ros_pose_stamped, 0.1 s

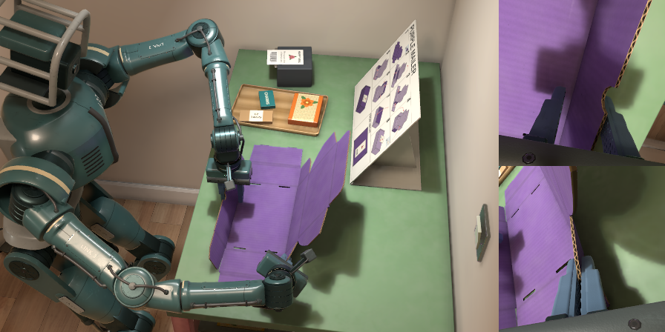R 608 -157 47, -2 82 -58, 87 -28 -42, 2. L 444 34 40, 3 -1 -100, -100 0 -3, 35. Base. Camera 713 -1127 1391, -13 68 -72, 99 15 -3
right_pose: {position: {x: 0.6083, y: -0.1573, z: 0.0465}, orientation: {x: -0.767, y: -0.447, z: -0.223, w: 0.402}}
right_gripper: {position: 0.0023}
left_pose: {position: {x: 0.4444, y: 0.0340, z: 0.0399}, orientation: {x: -0.707, y: 0.707, z: -0.014, w: 0.008}}
left_gripper: {position: 0.0353}
base: {forward: 0.0000, left: 0.0000, turn_left: 0.000}

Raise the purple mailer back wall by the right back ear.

right_pose: {position: {x: 0.6086, y: -0.1571, z: 0.0463}, orientation: {x: -0.766, y: -0.449, z: -0.228, w: 0.399}}
right_gripper: {position: 0.0000}
left_pose: {position: {x: 0.4433, y: 0.0375, z: 0.0504}, orientation: {x: -0.708, y: 0.707, z: -0.010, w: 0.003}}
left_gripper: {position: 0.0403}
base: {forward: -0.0001, left: 0.0000, turn_left: 0.000}
